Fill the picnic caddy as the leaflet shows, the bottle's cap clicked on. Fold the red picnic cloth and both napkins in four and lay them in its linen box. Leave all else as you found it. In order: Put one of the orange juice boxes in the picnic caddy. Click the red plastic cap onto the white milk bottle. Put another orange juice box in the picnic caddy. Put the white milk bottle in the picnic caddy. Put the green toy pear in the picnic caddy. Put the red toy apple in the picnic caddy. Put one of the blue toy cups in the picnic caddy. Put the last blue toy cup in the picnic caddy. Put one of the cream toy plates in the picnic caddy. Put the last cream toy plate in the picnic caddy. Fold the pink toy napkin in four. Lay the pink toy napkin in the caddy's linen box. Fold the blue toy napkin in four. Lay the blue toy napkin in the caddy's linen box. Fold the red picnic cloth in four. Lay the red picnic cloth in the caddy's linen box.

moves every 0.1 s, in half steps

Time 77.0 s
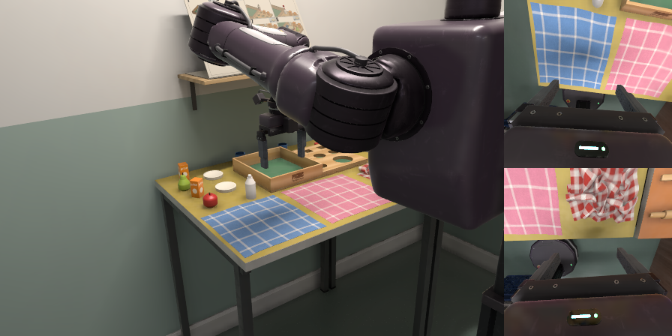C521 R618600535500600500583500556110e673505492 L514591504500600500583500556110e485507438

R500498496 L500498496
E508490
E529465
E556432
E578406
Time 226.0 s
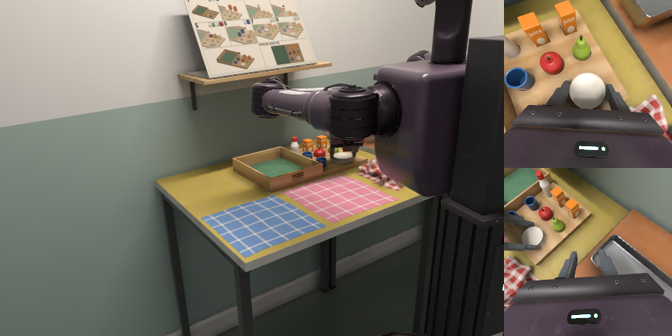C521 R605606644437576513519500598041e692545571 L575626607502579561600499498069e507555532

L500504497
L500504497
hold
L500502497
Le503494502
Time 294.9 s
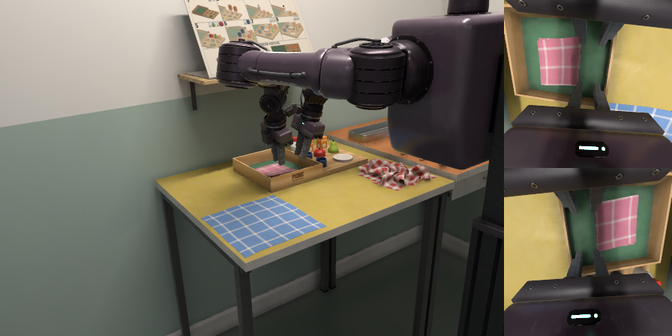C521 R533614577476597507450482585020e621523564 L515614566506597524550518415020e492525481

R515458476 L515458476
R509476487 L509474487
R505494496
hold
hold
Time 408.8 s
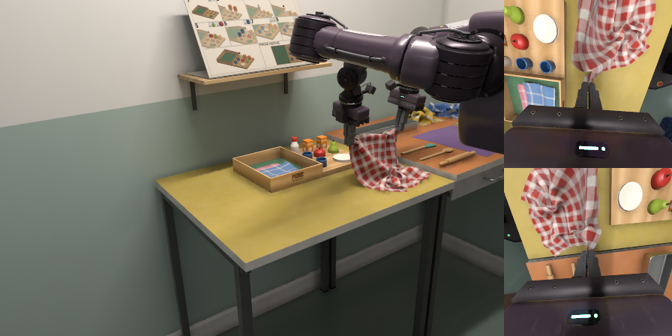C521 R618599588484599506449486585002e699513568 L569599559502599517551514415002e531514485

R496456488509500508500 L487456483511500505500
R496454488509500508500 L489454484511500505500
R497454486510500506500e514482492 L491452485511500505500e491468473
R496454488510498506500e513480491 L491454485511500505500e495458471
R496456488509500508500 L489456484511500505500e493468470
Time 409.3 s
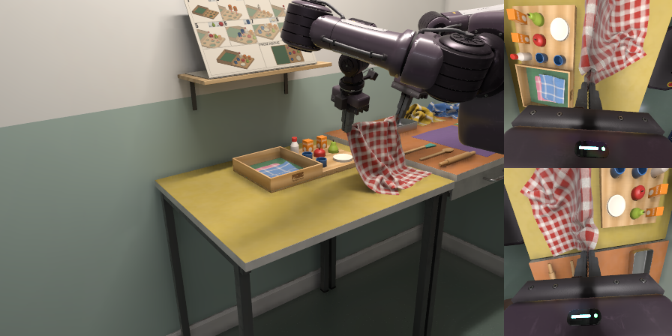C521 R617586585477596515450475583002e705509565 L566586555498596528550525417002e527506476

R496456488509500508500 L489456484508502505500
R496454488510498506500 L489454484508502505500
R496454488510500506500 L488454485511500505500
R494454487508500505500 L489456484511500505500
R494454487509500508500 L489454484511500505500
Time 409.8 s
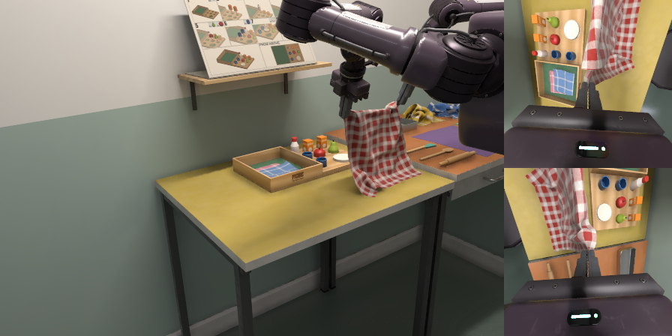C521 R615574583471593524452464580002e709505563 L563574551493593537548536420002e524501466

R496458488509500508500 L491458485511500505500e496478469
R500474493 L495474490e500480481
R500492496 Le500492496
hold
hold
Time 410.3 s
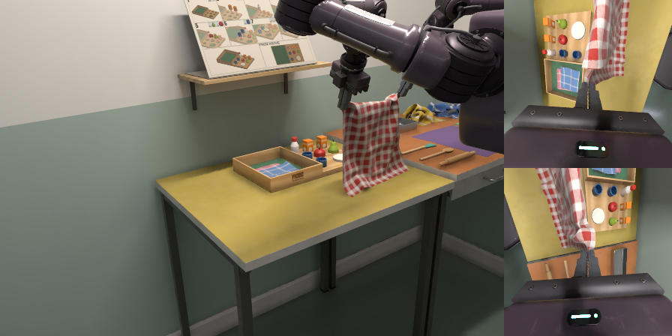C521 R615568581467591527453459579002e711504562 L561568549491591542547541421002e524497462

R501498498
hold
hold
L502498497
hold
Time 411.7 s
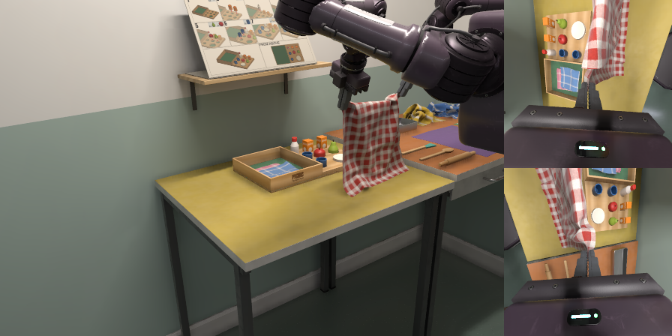C521 R615568581467591527453460579002e711504562 L561568549491591541547540421002e524497462

R490482505505500503500 L473482495505500503500
R487480506507500504500 L467480493507500504500
R484480506508500503500 L467480496508500503500
R486478508508500503500 L469480497505500503500
R487478509507500504500 L467480496505500503500
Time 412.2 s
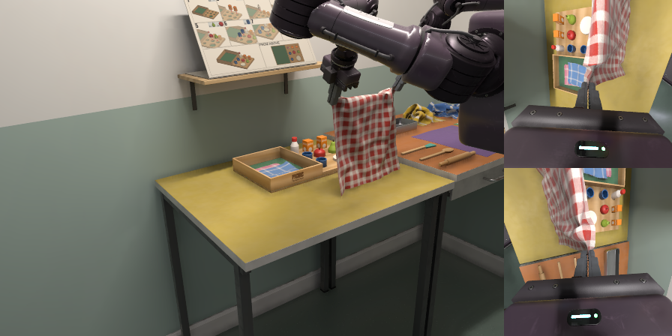C521 R611563584465588533455454576002e709502562 L553563548488588546545546424002e521498455

R489480507505500503500 L469480497507500504500
R489482507505500503500 L469482497507500504500
R485486509505500503500 L469486500505500503500
R480492513505500503500e485492502 L470492507505500503500
R477494514505500503500 L470494510505500503500
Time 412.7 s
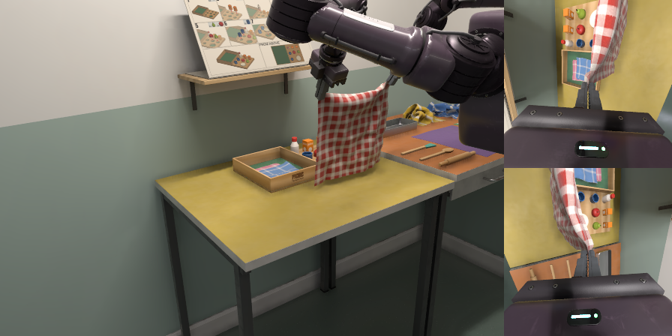C521 R607559587462585537456449574002e706501562 L544559549486585551544552426002e519500449

R477494514505500503500 L469494509505500503500
R478494512505500503500 L471494508505500503500
R478494512507500504500 L471494508505500503500
R480492513507500504500 L470494510505500503500e500498493
R481494512505500503500 L473494509505500503500e499500494
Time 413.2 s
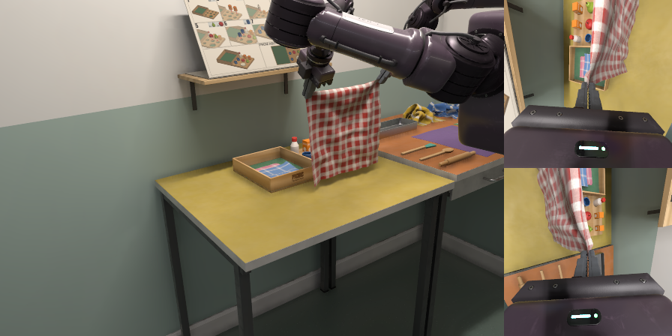C521 R601558591460582540458444571002e702500563 L536558552484582554542556428002e518501446

R489496507 L483494504
hold
hold
hold
hold
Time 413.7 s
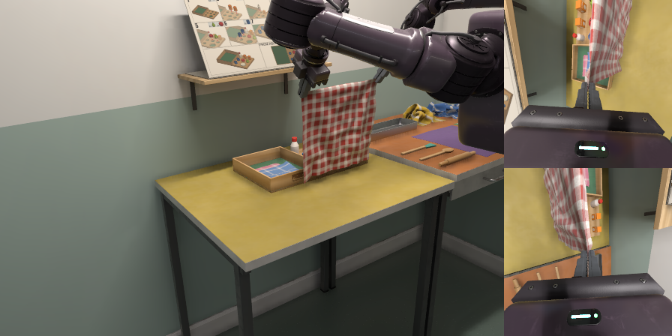C521 R598558592459581542458443570002e701500563 L533558553483581556542557429002e518502445

hold
R503498499 L502498501
hold
hold
hold
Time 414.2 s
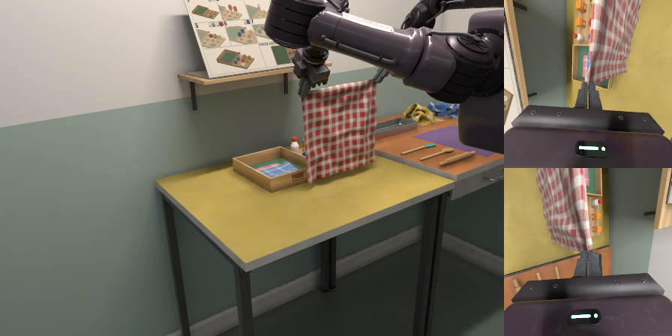C521 R598558592459581542458443570002e701500563 L533558553483581556542557429002e518502445

hold
hold
hold
hold
hold
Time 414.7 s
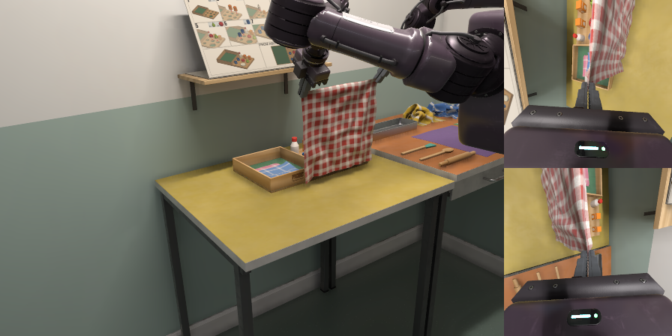C521 R598558592459581542458443570002e701500563 L533558553483581556542557429002e518502445

hold
hold
hold
hold
hold
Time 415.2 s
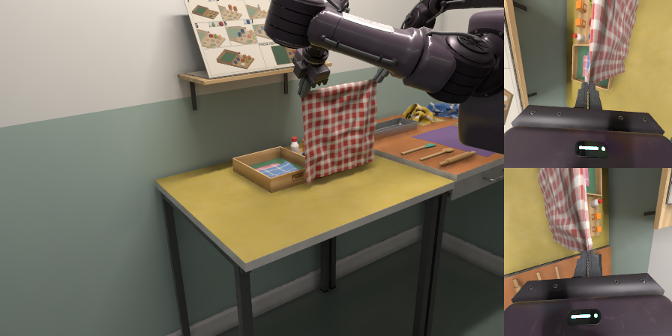C521 R598558592459581542458443570002e701500563 L533558553483581556542557429002e518502445

hold
R498500506 L497502505502500501500
R494504513502500501500 L493504512
R492506516 L491506514502500501500
R493508515502500501500 L493506512
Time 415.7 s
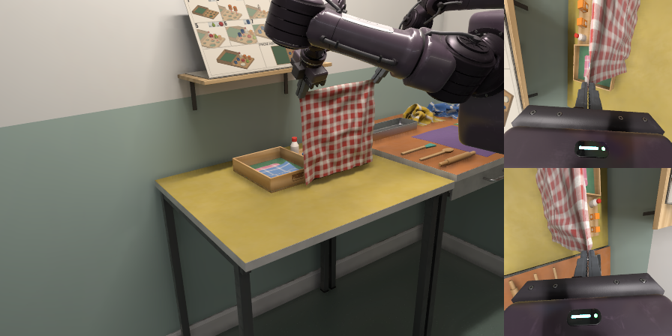C521 R597559595458581542458442570002e700500564 L531559556483581557541558430002e518502447

R500510504 L498510503502500501500
R506514494502500501500 L503512495
R506514490 L505514492
R506516490 L506516490
R510516485498500499500 L511516483498500499500
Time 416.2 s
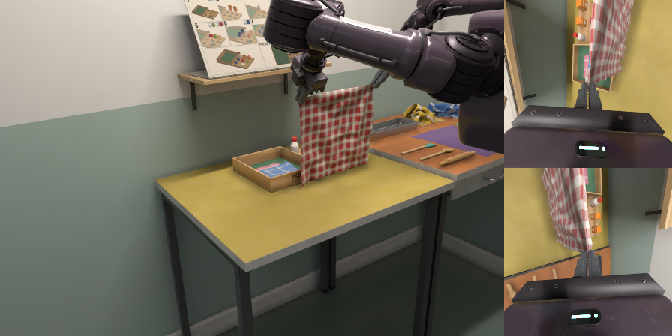C521 R597562595458580543459441569002e700502565 L531562556482580557541559430002e517504446

R514514478497500498500 L514512478
R516510475497500498500 L516510475497500498500
R517510473497500498500 L515510472495498497500
R518510471495500497500e504496498 L518510471495500497500
R518508471495500497500 L518508471495500497500
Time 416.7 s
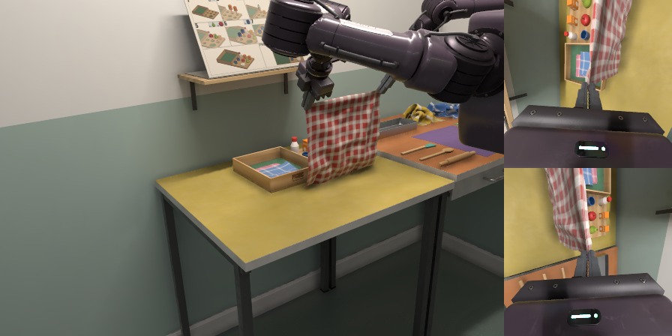C521 R601567588460582540457445572002e702503564 L536567549484583554543555428002e517506443

R519506470495500497500 L516506470495500497500
R519506470495500497500 L518506469495500497500e501496491
R519504470495500497500 L519506470494500498500
R519506470495500497500 L519506470494500498500
R518516471495500497500 L516516470495500497500
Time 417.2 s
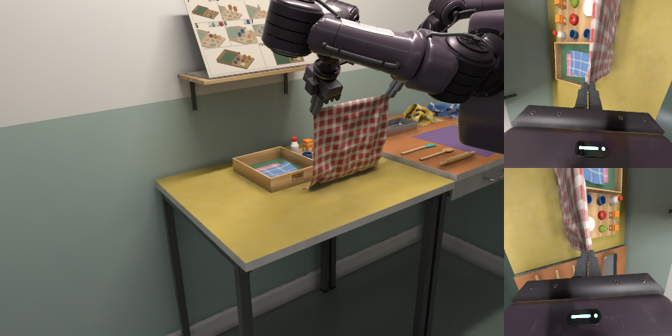C521 R606568580462585536456449574002e705503564 L540569541486586550544550426002e517505440

R516526475493500496500 L515524472495500497500
R516528475493500496500 L516528475493500496500
R516528475493500496500 L516528475493500496500
R517528473493500496500 L517528473493500496500
R517528473495500497500 L515528472493500496500
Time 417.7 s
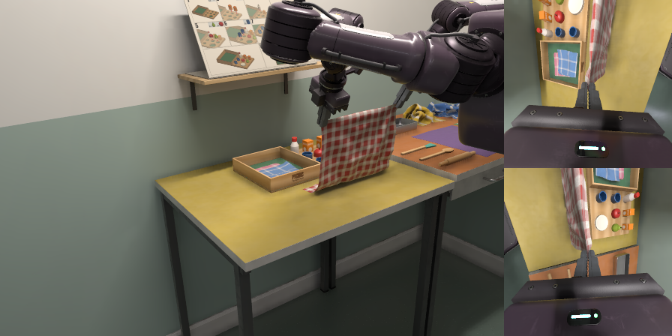C521 R610576573466589530454456577002e706506564 L544576534490589545546544423002e516508439

R517528473495500497500e500504500 L515528472492500497500
R515528472493500496500 L515528472494500498500
R515526472493500496500 L517528473495500497500e499504497
R516528475493500496500 L516526475493500496500
R516528475492500497500 L516526475493500496500
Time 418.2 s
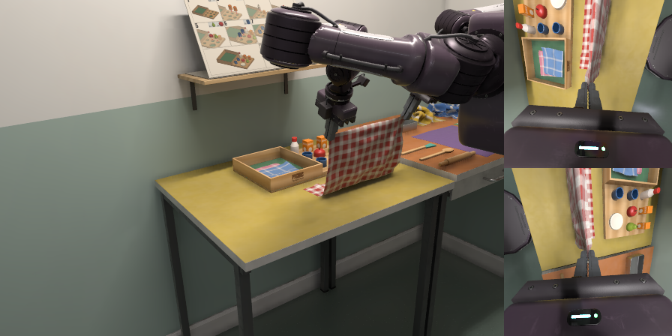C521 R614584567469591526453461579002e706507565 L548584527492591540547539421002e515510438

R516526475492500497500 L516526475493500496500
R515526476493500496500 L515526476493500496500
R515526476493500496500 L515526476493500496500
R516526475493500496500 L513526475493500496500
R516526475493500496500 L514526474493500496500
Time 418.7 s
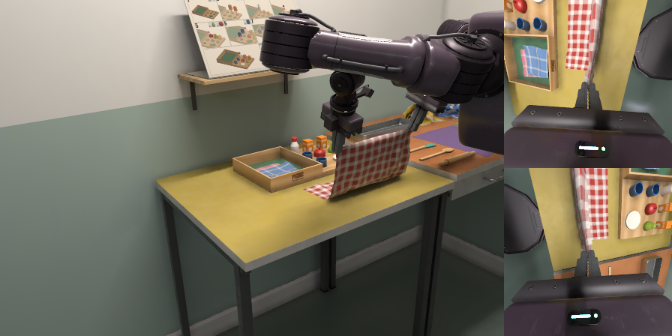C521 R618591560472594519451469582002e706511565 L552592521496594534549531419002e515513437

R515524476493500496500 L516524475493500496500
R515526476493500496500 L515524476493500496500
R515526476493500496500 L515526476492500497500
R515526476493500496500e493506503 L515526476492500497500
R515526476493500496500e498504503 L513526475493500496500
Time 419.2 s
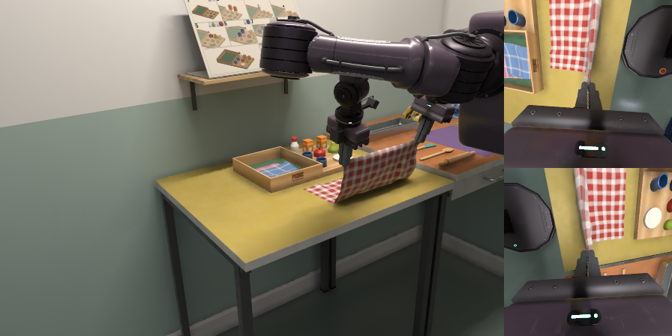C521 R622599554476596513450476583002e706513566 L556599514500596527550524417002e514515438

R514524478493500496500 L512526477493500496500
R513526480493500496500 L513526480493500496500
R513526480495500497500 L513526480493500496500
R513526480495500497500 L513524480495500497500
R512522481492500497500 L512522481495500497500e500502507
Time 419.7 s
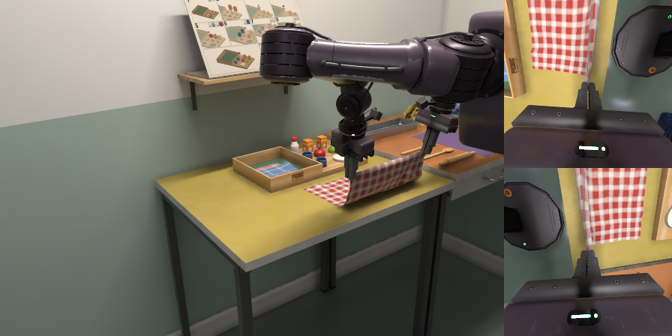C521 R625606548480598507449483585002e705517567 L559607509504598521551516415002e514518438

R509514486 L507514488
hold
hold
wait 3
L498498499
hold
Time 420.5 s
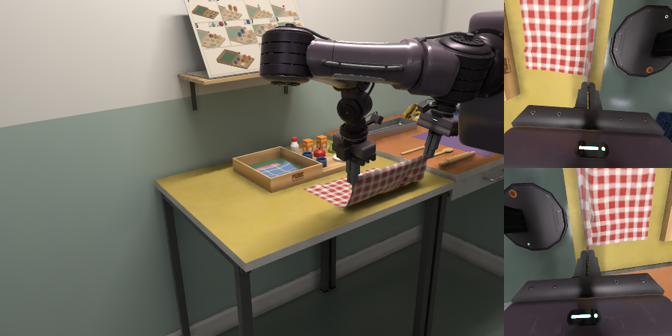C521 R626609546481598504449486585002e705518567 L560609507505598519551514415002e514518438

L501498498
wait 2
R496494510497500498500 L495494508497500498500
R490490520493500496500 L488492519493500496500
R487490525493500496500 L487490525492500495500
R485492524493500496500 L487490525490500496500
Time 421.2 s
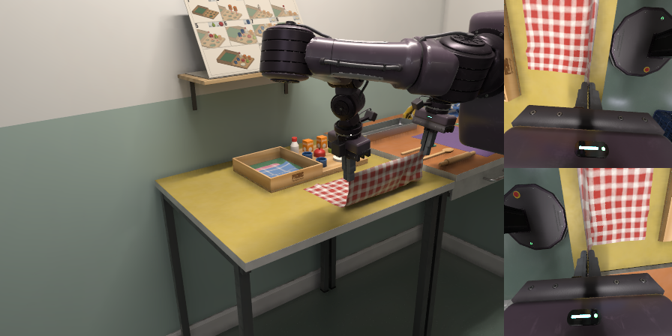C521 R624608550483599501449491586002e704517567 L558608511508599515551509415002e514517442

R487492520493500496500 L487492520492500497500
R490494520495500497500 L489496521495502497500
R490496520497500498500 L489498521497502498500
R490498520495502497500 L487498520497500498500
R489498521495502497500 L486496522495500497500
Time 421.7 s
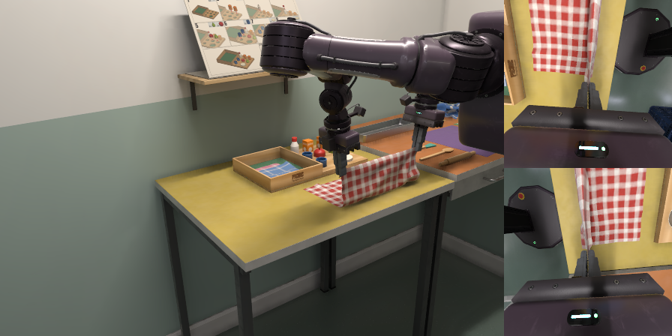C521 R620607556486599495449497586002e700516568 L554607517511599510551503414002e515516448

R487498520495502497500e479492503 L486498522495500497500
R489504521495500497500 L486502522495502497500
R488506523497500498500 L488506523494502498500
R488508523495502497500 L487508525496500500500e510494537
R488508523495502497500 L486508526497500498500
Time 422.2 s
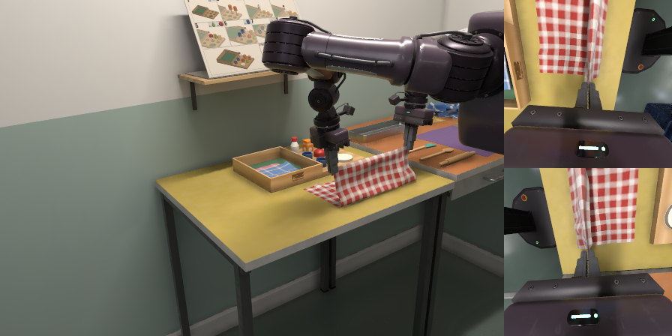C521 R617608562489599491450502587002e694516569 L551608523513599504550497413002e517515456

R488508523495500497500 L484508525495502497500
R488510523497500498500 L485510524495502497500
R489514521497502498500 L486512522497500498500
R488516519497502498500 L489516521497500498500
R488518519497500498500 L489518521497500498500
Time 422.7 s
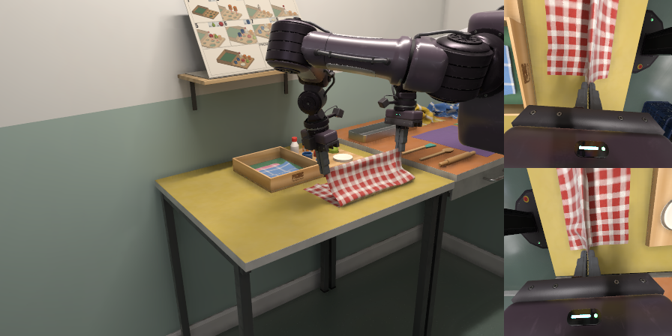C521 R612612569492599486451508587002e688518570 L546612531516599500549492413002e519516464

R490518520497500498500 L487518520497500498500
R490518520497500498500 L487520520496500500500
R491520518497502498500 L489518521
R492520516 L491518518498502499500
R491520514 L491520514
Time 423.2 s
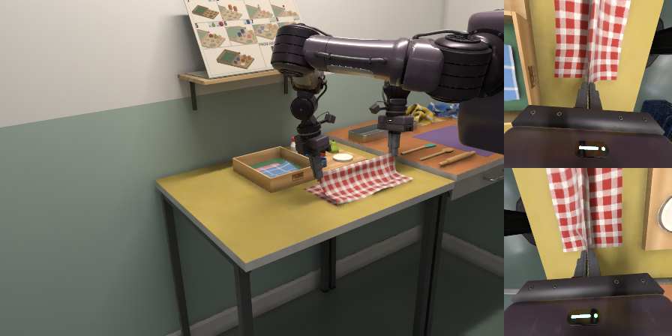C521 R609618575494598483452512587002e681521570 L542618538518598496548488413002e522519472

R493520512500500500500 L493520512
R493520512 L493522512498500499500
R494520513498500499500 L491522514
R494522513 L491520514
R496518510 L495518508
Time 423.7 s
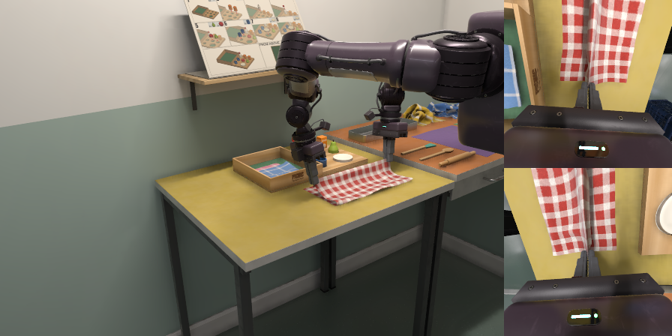C521 R607624579495598481452514587002e676525570 L540624542519598495548486413002e525523477

R497516505 L497516505
R498516503 L498514503
R500516504 L498514503
R498514506 L497514505
R497514505 L498514506
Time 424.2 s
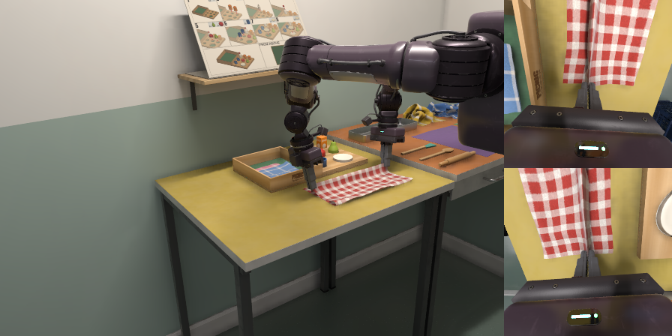C521 R606629581495598481452514587002e673527570 L538629544519598495548486413002e526526480

R499508502 L499510502
L501502498
hold
hold
hold
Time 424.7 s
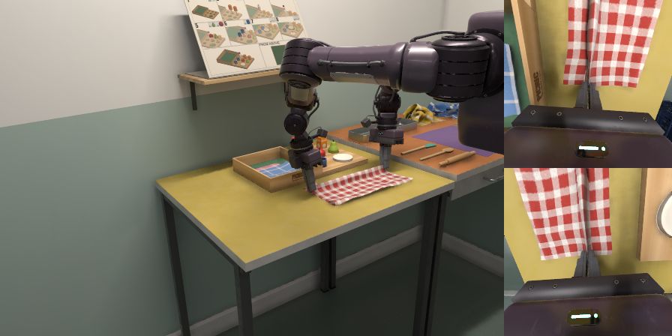C521 R605630581495598481452514587002e672528569 L538630544519598495548486413002e526526480

hold
R502498501500500500520 L500498500500500500520
R500496504500500500540 L498496503500500500540
R495494508502500501500e484496499 L495494508502500501500
R493492512503500502540e485492498 L493492512503500502540
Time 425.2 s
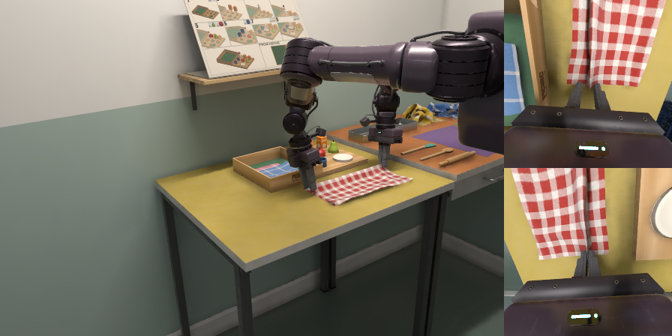C521 R605629582494598482452513587002e671527569 L537630545519598496548487413022e527526481

R494490510503500502540 L495490511503500502528e509492513
R495488508503500502534 L496486510503500502500
R496482507505500503500 L497482508503500502500
R500476504505500503500 L498478503505500503500
R501470503505500503500 L500468500505500503500
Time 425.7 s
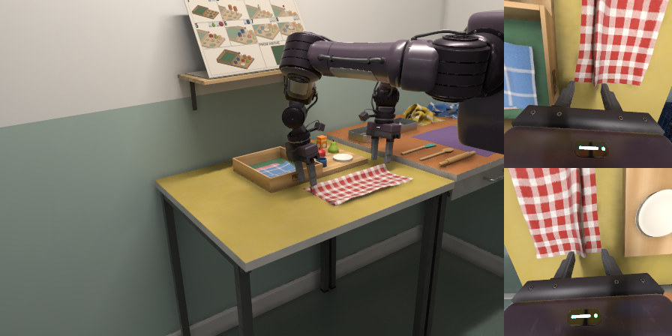C521 R603625585492599486452509587050e672525569 L536626548516599499548491413050e527523481

R501466498505500503500 L501464498505500503500
R501462498505500503500 L501462498505500503500
R501464498505500503500 L501464498505500503500
R501478498 L501478498
R502492497 L502492497502500501500
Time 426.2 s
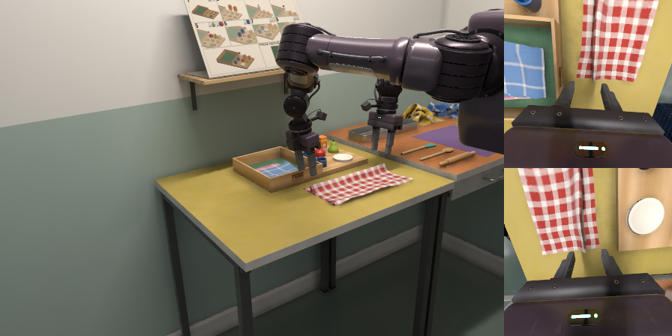C521 R603617585489599490452504587050e676520570 L536617548514599503548496413050e525519476

hold
hold
R504514493502500501490 L509512494503500499490
R507528488503500502484 L516528489504500500484
R511532486505500503500 L517534487503498502500
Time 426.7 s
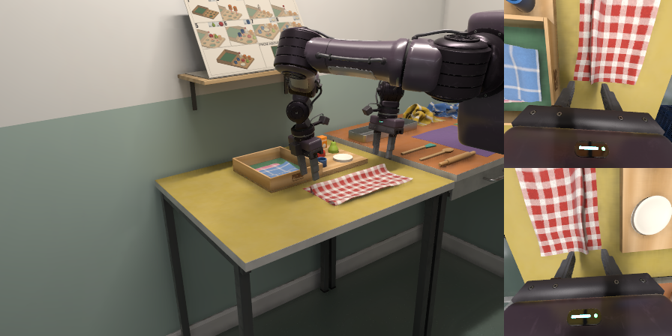C521 R604621584488599492452502587042e677522570 L538621547513599506548498413050e523520475

R510530488505498503483 L515530488503498502482
R506528490 L511528490
R503526495 L505524496
R501524498 L501524498
R502522497 L500522496
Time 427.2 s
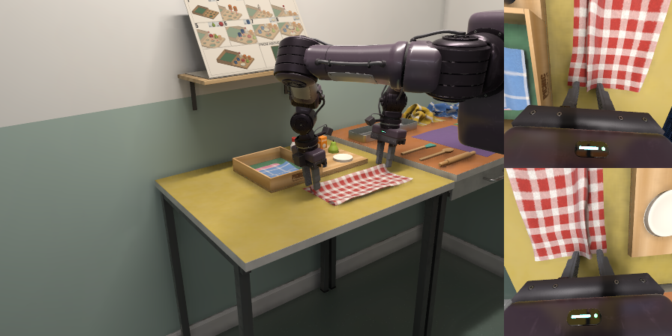C521 R605629583488599493451500587032e678526570 L539629546512599507549500413032e523525475

R502512497 L502512497
hold
hold
R501498498500500500467 L501498498500500500468
L501498498
hold
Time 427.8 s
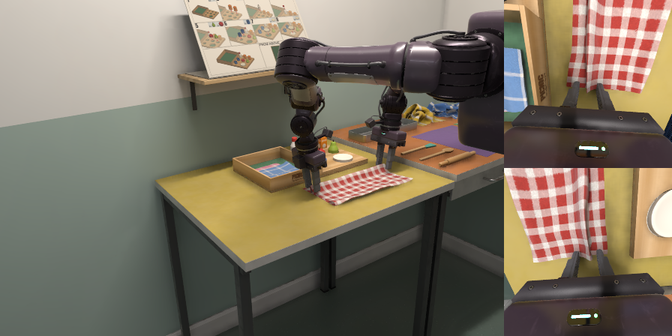C521 R605630582488599493451500587032e678527570 L539630546513599507549500413032e523526475

hold
hold
hold
hold
hold
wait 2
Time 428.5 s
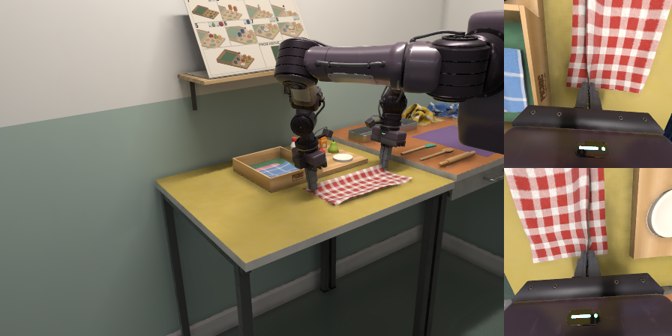C521 R605630582488599493451500587002e678527570 L539630546513599507549500413002e523526475

R503490499503500502500 L501490498503500502500
R503482499505500503500 L501482498507500504500
R502478497505500503500 L501478498507500504500
R501480498508500503500e503486499 L501480498505500503500e499486497
R502482497508500503500 L499480497507500504500
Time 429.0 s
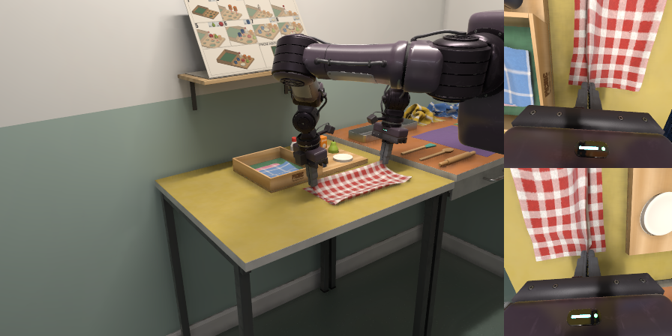C521 R605626582485599498451495587002e681524570 L539626546510599511549505413002e522523472

R503482495508500505500 L502482494508500505500
R503480495508500505500 L506480494510500504500
R503480495508500505500 L506480494510500504500
R503480495510500506500 L503482495510500506500
R503482495508500505500 L502484497508500505500
